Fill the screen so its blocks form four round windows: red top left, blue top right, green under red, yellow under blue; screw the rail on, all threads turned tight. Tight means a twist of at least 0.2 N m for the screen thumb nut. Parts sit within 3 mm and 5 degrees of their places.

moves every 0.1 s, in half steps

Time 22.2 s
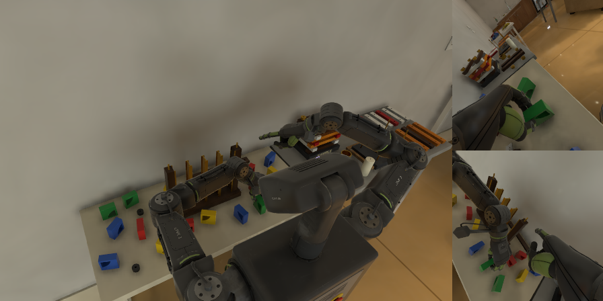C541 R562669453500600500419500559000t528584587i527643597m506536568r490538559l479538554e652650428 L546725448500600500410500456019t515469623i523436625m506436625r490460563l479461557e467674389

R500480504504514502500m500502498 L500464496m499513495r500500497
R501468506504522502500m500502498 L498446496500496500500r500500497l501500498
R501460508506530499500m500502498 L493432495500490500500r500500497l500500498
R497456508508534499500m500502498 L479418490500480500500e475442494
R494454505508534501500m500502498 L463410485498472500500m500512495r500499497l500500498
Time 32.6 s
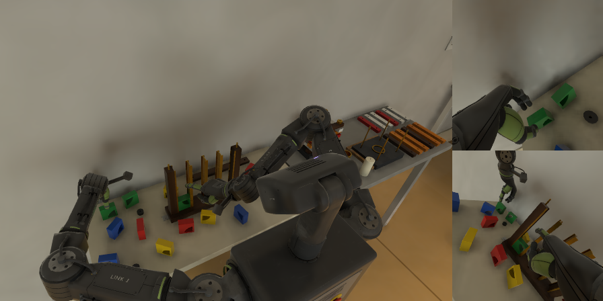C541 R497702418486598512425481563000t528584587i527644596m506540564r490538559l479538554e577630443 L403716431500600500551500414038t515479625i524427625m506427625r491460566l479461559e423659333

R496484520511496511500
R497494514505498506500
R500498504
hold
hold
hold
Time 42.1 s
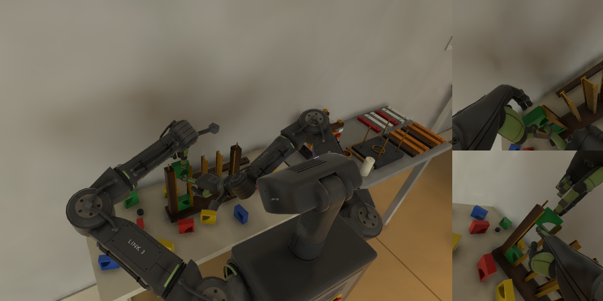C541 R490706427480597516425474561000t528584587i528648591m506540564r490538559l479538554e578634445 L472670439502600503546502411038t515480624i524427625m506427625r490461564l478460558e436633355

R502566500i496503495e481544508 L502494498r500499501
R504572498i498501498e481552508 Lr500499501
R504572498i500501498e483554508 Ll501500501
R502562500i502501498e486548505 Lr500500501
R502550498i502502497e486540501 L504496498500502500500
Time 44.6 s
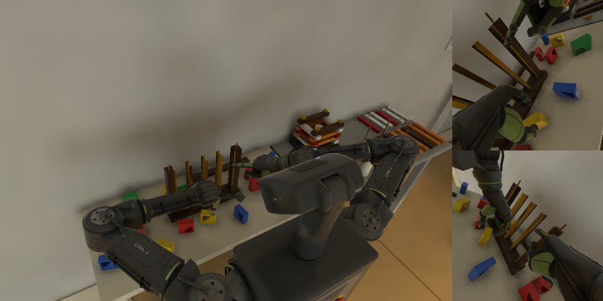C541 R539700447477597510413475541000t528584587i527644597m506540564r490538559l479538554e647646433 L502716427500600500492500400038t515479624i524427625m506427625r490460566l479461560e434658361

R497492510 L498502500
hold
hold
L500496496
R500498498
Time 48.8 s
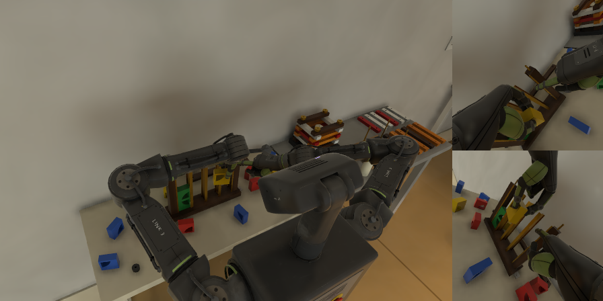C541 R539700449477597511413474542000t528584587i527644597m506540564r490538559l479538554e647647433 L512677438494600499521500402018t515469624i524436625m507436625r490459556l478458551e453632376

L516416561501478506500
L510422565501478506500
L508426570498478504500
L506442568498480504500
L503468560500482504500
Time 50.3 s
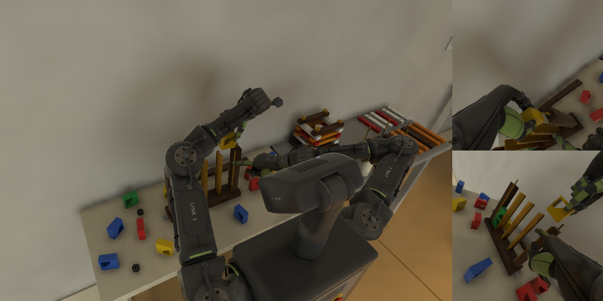C541 R539700449477597511413474542000t528584587i527644597m506540564r490538559l479538554e647647433 L516660463489599494548500413018t515469624i524436625m507436625r490457556l478458551e481626388

R498498498 L500500496
R490498501 L500508498498500502500
R480500506 L500518498e506502503
R477500510 L500518498
R477498514 L500510498
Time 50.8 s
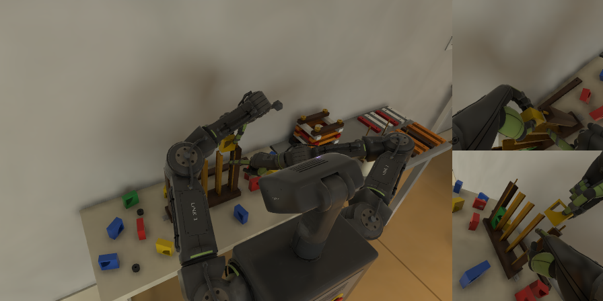C541 R536700450477597511413474542000t528584587i527644597m506540564r490538559l479538554e643645435 L517664464488599493548500413018t515469624i524436625m507436625r490457556l478458551e482626388

R481498514 L502506498
R483498512 L504504500
R490496505 L502504498504498496500
L495504494505498490500
L489504491507500485500
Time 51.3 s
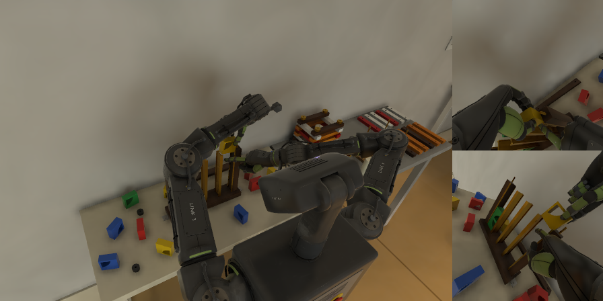C541 R532700453477597511413474542000t528584587i527644597m506540564r490538559l479538554e640644437 L517666464492600495549500413018t515469624i524436625m507436625r490457556l478458551e479627388

L489504491507500485500
L493502493505500491500
L498500496
hold
R500498498
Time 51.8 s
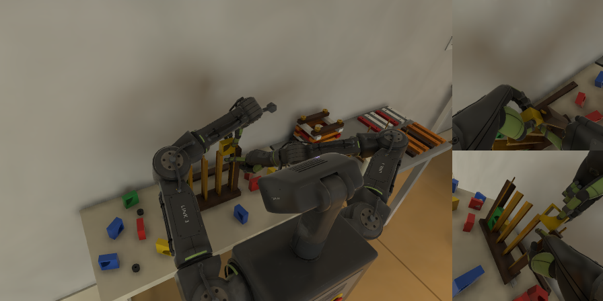C541 R532700453477597511413474542000t528584587i527644597m506540564r490538559l479538554e640645437 L516667463499600499549499413018t515469624i524436625m507436625r490457556l478458551e474629387

hold
hold
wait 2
R498498496
hold
R498498496
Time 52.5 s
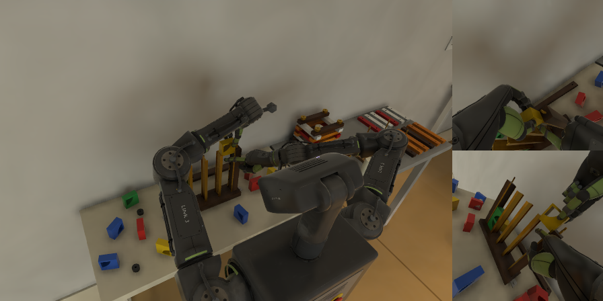C541 R532700453477597511413474542000t528584587i527644597m506540564r490538559l479538554e640644437 L516667463499600498549499413018t515469624i524436625m507436625r490457556l478458551e474629387

hold
hold
L500510496
L500522496
L498524496
L498518498
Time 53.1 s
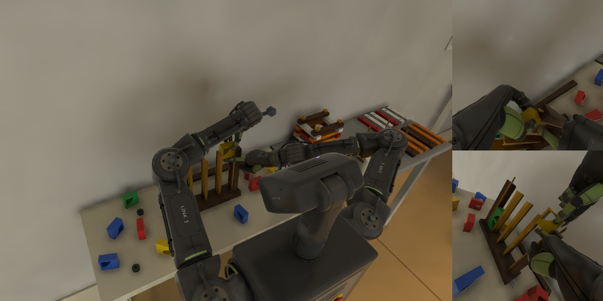C541 R532700453477597511413474542000t528584587i527644597m506540564r490538559l479538554e640644438 L516671463499600498549499413018t515469624i524436625m507436625r490457556l478458551e473631387

L500510498
Ri499501498
Ri499503495
Ri498503495
Ri498506493 Lt502481493i499510497m499510496
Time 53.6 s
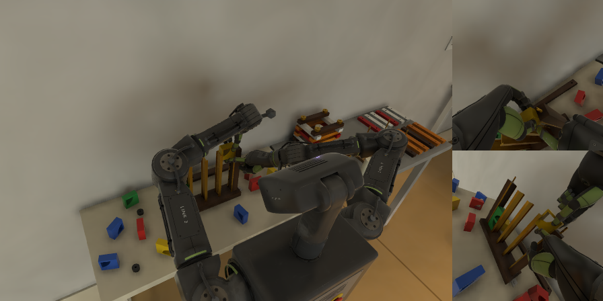C541 R532701453477597511413474541000t528584587i527641598m506540564r490538559l479538554e640644438 L516672463499600499549499413018t515469624i524436625m507436625r490457556l478458551e473632388

Ri497506494 Lt500493498i500503499m500503499
Ri497504496 Lt500501500i500499500m500499500
Ri497504495 Lt500503500i500497500m500497500
Ri497503496 Lt500505500i499495500m500495500
Ri498503495 Lt500509500i500492500m500492500r500502504l501502502
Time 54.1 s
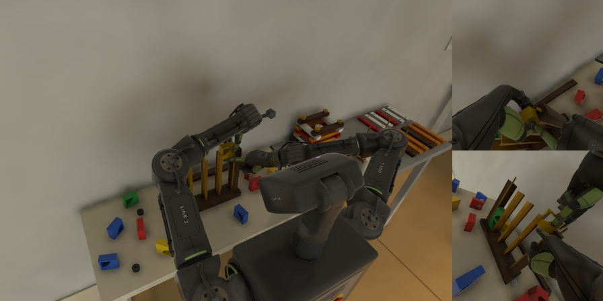C541 R532700453477597511413474541000t528584587i525646594m506540564r490538559l479538554e640644438 L516673463499600498549499413027t515474624i524432625m507431625r490457556l478458551e473632388

Ri500503495 Ll500501503
Ri503502497 Lt500504500i500497500m500497500r500502507l501502506
Ri504498502
Ri505493508 Ll500500503
R500500496i503492510 L498494496m499500500r500500502l500500502
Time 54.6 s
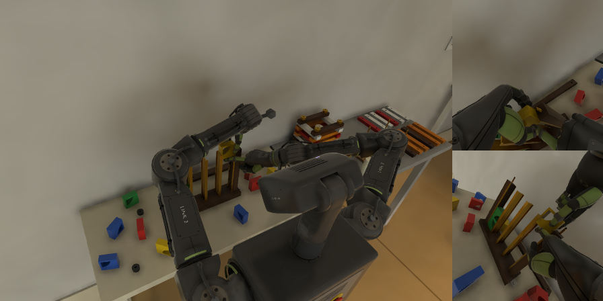C541 R532700453477597511413474542000t528584587i530643597m506540564r490538559l479538554e640644438 L516673463499600498549499413037t515479624i524427625m507427625r490459563l479460557e473632388

R500516496498500498500i500495506 L498480496r500500502l500500502
R500536496497500494500i497498502 L492468499r500500502
R502554496497500492500i495503497 L470468501502498498500r500500502
R502564496497500492500i494507492e481516514 L442474503502496496500e470492483
R500568498495502490500i494508491 L416488504501494494500e454500476
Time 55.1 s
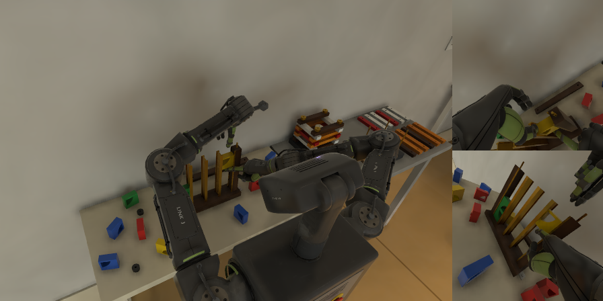C541 R533714453482598508412480542000t528584587i525644596m506540564r490538559l479538554e637648440 L507666464501600499551499414038t515479624i524427625m506427625r490460566l479460559e470630385

R500570498495502490500i498504495 L402504501501494494500e443512473
R502570496497500490500i503500499 L399518495501494494500
R504568496497500490500i507499501 L403524491503494494500
R502564496495500492500i508496503 L406532484504494496500
R502558498495500492500i506495505 L408538478504492496500
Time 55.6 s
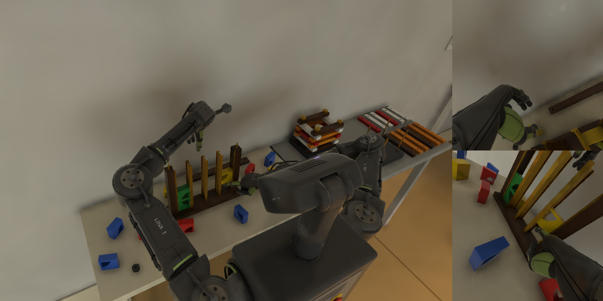C541 R534733452491600504410490543000t528584587i531643596m506540564r490538559l479538554e630655444 L480673463506600502556498417037t515479624i524427625m506427625r490460566l479460559e452636377

R502544496497500494500i501496505 L413542470504492496500e440528453
R503530494500500496500i496499503 L415546466506494495500e441528447
R513514489i491500501 L418548463506494495500e445532445
R522504482i492503497 L418552463504494496500e451536446
R524498480i493503495 L419548465504494496500
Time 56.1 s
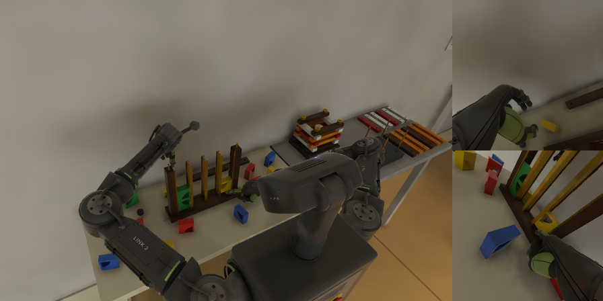C541 R537739449493600503410493543000t528584587i523642599m506540564r490538559l479538554e630659444 L457687455511599506561498421037t515479624i524427625m506427625r490460566l479460559e436644362

R522496476i497503495 L419550467504494496500
R513482469500502500500i502502497 L417550473506494495500
R500468458500506500500i505501500 L416550477506496497500
R471454450500508500500i505500501e473488514 L414552482504496498500
R445448449500510500500e434482530 L418556485504496498500
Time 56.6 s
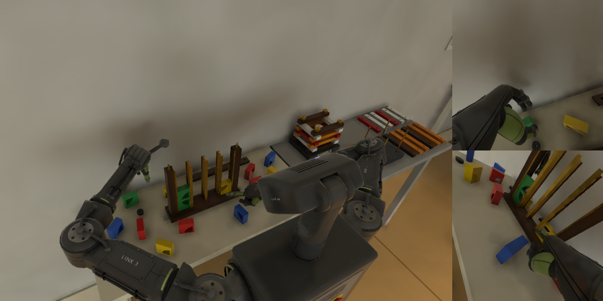C541 R535732439493600503412492548000t528584587i526644596m506540564r490538559l479538554e632658444 L434701449514598511564499423037t515479624i524427625m506427625r490460566l479460559e428654349

R429448450502514502500e409482536 L427564489504496498500
R423450453502516502500 L441568489504496498500
R421450453502518502500i500499500 L465556493
R425446453504522504500 L486536495502498500500
R438438453507526507500e376474501 L498518498
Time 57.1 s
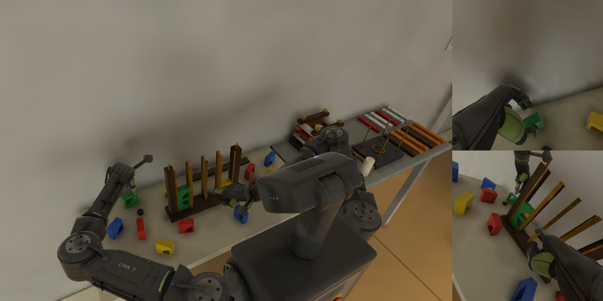C541 R514717427491599508423488563000t528584587i527643597m506540564r490538559l479538554e602654451 L422716448516598513566500425037t515479624i524427625m506427625r490460566l479460559e427662345

R448430457509528509500 L502506500e500496502
R465428467511528511500i500500501 L504500498
R480430480511526513500 L504496500
R486448499509518511500i500500501
R489472515507512505500
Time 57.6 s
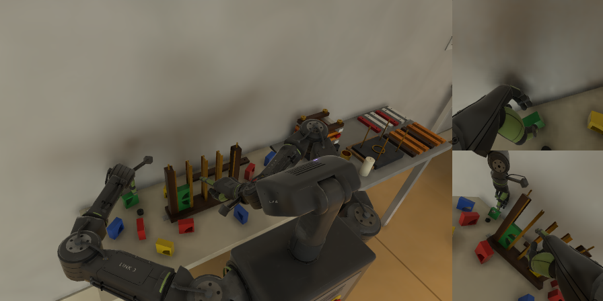C541 R505701422485597519440475576000t528584587i527643597m506540564r490538559l479538554e581646449 L422717448516598514566500425037t515479624i524427625m506427625r490460566l479460559e427662346

R495488514
Ri500500499
L502496498
hold
hold
hold
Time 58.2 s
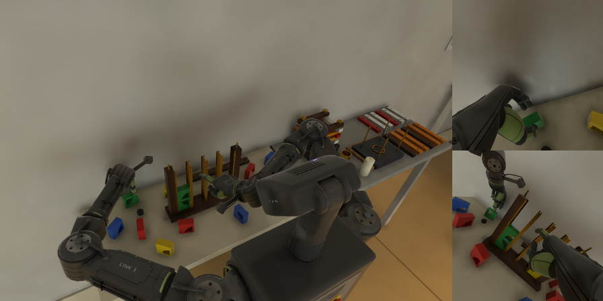C541 R505700423485597520441475577000t528584587i527643596m506540564r490538559l479538554e580646448 L422717448516598514566500425037t515479624i524427625m506427625r490460566l479460559e427662346

R504498500500500502500 L504498500
R504500502 L506496501
hold
R504498500
hold
hold
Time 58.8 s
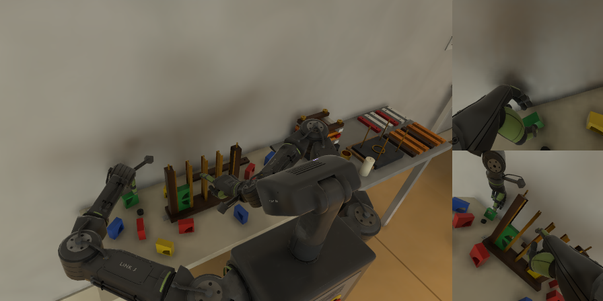C541 R505700424484597520441474577000t528584587i527643596m506540564r490538559l479538554e581646449 L423717448516598514566500425037t515479624i524427625m506427625r490460566l479460559e427662346

L502510502
R502498500 L502524504
L502528502
L500526500
L502524500502502500500
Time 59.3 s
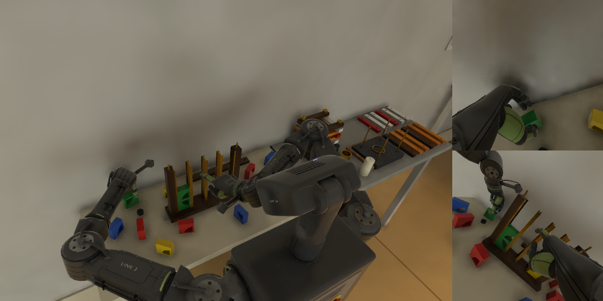C541 R505700424484597520442474577000t528584587i527643596m506540564r490538559l479538554e581646449 L423723449516598513566500425037t515479624i524427625m506427625r490460566l479460559e427665347

L504522500
L502512500
hold
hold
hold
Lt500489500i500512500m500511500
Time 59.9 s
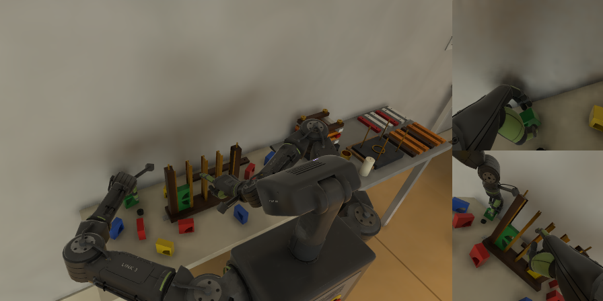C541 R505700424484597520442474577000t528584587i527643596m506540564r490538559l479538554e581646449 L423726449516598514565500424037t515479624i524427625m506427625r490460566l479460559e427666347

hold
Lt500489500i500511500m500512500
Lt500502500i500501500m500505500
Lt501491497i499505498m500504498r500500499
Lt502480493i498510496m500507495r500500497l500500498
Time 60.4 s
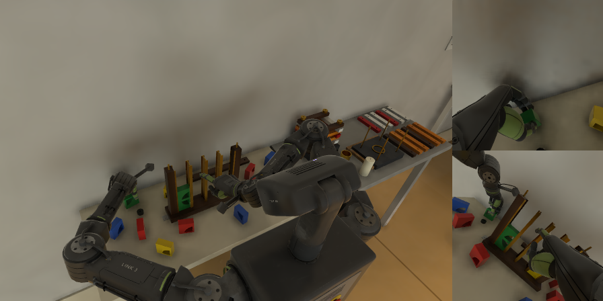C541 R505700424484597520442474577000t528584587i527643596m506540564r490538559l479538554e581646449 L423726449516598514565500424021t515473624i524437626m506437626r490460566l479460559e427666347

Lt503470489i498514495m500511494
Lt503473490r500500497l501500497
L504488500t503473490m499512495r500500497
L502472500i498514495l501499498
L504452500r500500497l500500498
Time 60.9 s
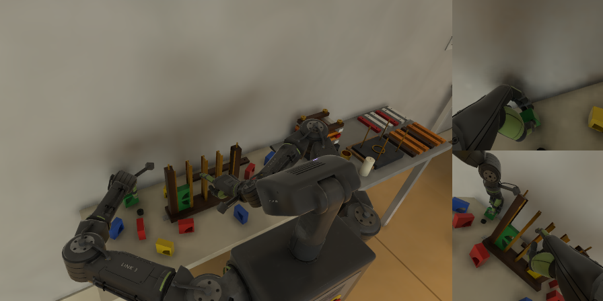C541 R505700424484597520442474577000t528584587i527643596m506540564r490538559l479538554e581646449 L423724449516598514565500424018t515470624i524438625m506437625r490460561l479460556e427666347

L508436497
L518424496498502502500r500500497l500500498e498462498
L534412495e500458498
L552408495498504502500r499499498l500499498e502458502
L568414494498506502500e504460504
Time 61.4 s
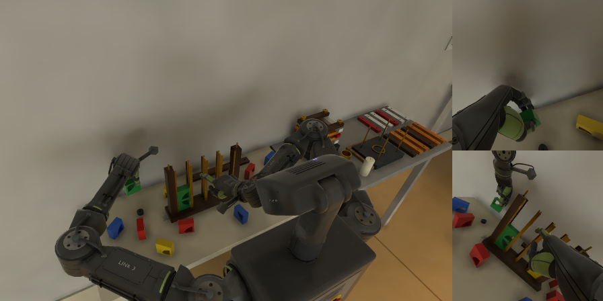C541 R505700424484597520441474577000t528584587i527643596m506540564r490538559l479538554e581646449 L430703448515598513564500423018t515470624i524438625m506437625r490459558l479460553e427656346

L576418497498506502500
L580426501496506502500t504474490r500499499l500499499
L581426507496506502500
L578424515498508504500
L576424519496508504500r500499499l500500499e530456541
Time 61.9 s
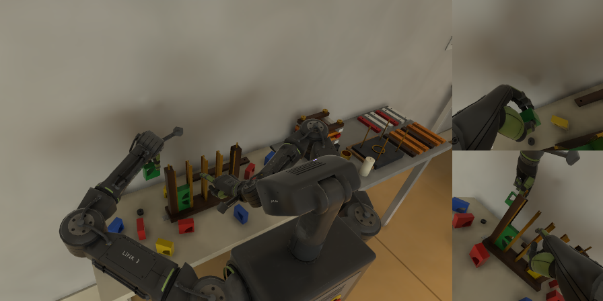C541 R505700424484597520442474577000t528584587i527643596m506540564r490538559l479538554e581646449 L450683449513599510559501419018t515470624i524437625m506437625r490458557l478458551e431645352

L576424521496508502500e536452545
L578424517498510502500e538454543
L579426513498510504500e540456539
L583430505496508504500e543456536
L588436494496506502500e543458530
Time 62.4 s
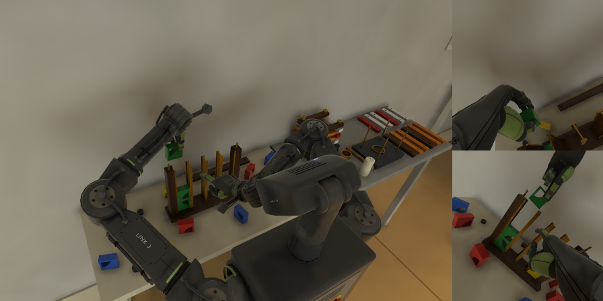C541 R505700424484597520442474577000t528584587i527643596m506540564r490538559l479538554e581646449 L472663452510599506552500415018t515470624i524437625m506437625r490458556l478458551e442632363

L587454486498506502500
L581474483498506502500
L559498485498504502500
L533518491
L514522495500502500500
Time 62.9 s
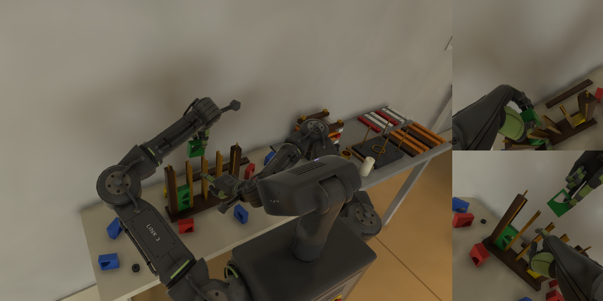C541 R505700424484597520442474577000t528584587i527643596m506540564r490538559l479538554e581646449 L490659449508600504549500413018t515470624i524437625m506437625r490458556l478458551e448627368

L504514498
L502504498
hold
L502498498
hold
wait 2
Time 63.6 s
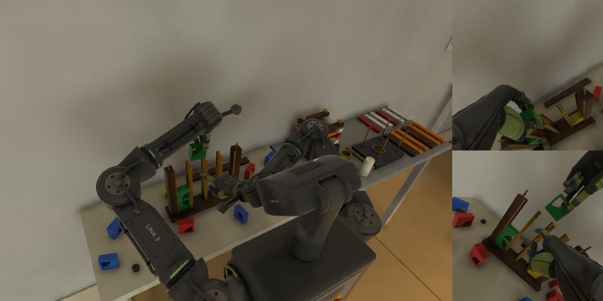C541 R505700424484597520442474577000t528584587i527643596m506540564r490538559l479538554e581646449 L490661449508600504548500412018t515470624i524437625m506437625r490458556l478458551e448628368

hold
L498498496
hold
hold
hold
R491496511 L500508498
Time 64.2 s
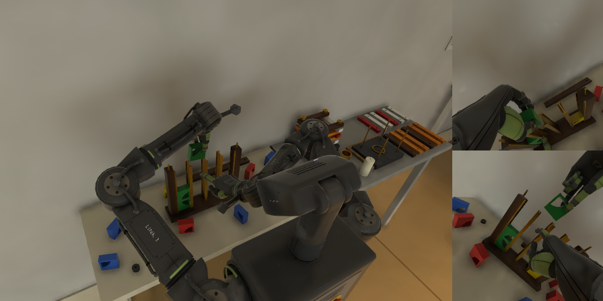C541 R505700424484597520442474577000t528584587i527643596m506540564r490538559l479538554e581646449 L490661449508600504548500412018t515470624i524437625m506437625r490458556l478458551e448629368

R482496524 L500516498502498500500
R480496528 L500516500
R484498526 L500510500
R491498515 L504506500
L506502499
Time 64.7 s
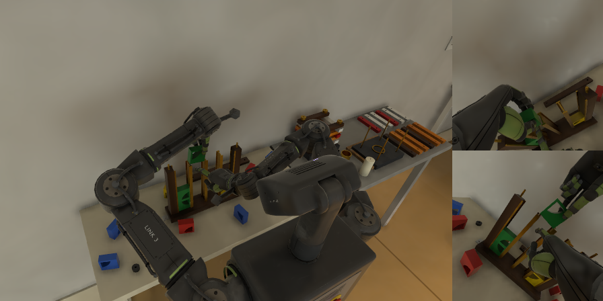C541 R501700430484597520441474577000t528584587i527643596m506540564r490538559l479538554e582647449 L490665449508600505549501413018t515470624i524437625m506437625r490458556l478458551e447631368

L502502498504500496500
L495504494507500489500
R500498498 L491506493507500487500
L491506493507500487500e478512480
L495504494505500491500
